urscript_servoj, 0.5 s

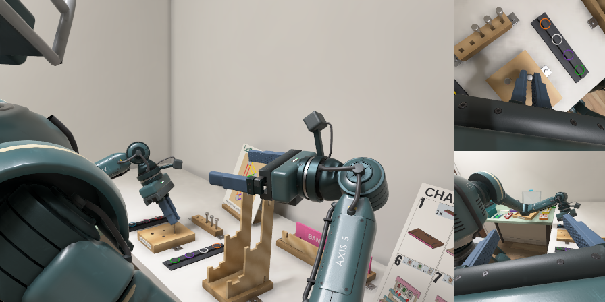R joints 41 30 -14 103 -52 87 -52, 391 -98 340, -32 95 -7, 94 32 9, 110. L joints 21 42 -8 101 -117 89 -32, 494 299 68, 32 -38 -87, -76 -65 0, 10. Torso joints 376. Base. Camera -9 -586 530, 59 77 -25, 80 -60 3
servoj([0.7228, 0.5286, -0.2482, 1.7924, -0.9033, 1.5270, -0.9130]) # right
rq_move(0) # right
servoj([0.3693, 0.7298, -0.1375, 1.7655, -2.0384, 1.5480, -0.5506]) # left
rq_move(231) # left
set_torso([0.376])
set_base([0.000, 0.000, 0.0000])

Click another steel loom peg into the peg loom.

servoj([0.7244, 0.5275, -0.2497, 1.7898, -0.9041, 1.5274, -0.9133]) # right
servoj([0.3544, 0.7253, -0.1432, 1.7492, -2.0458, 1.5237, -0.5677]) # left
rq_move(255) # left
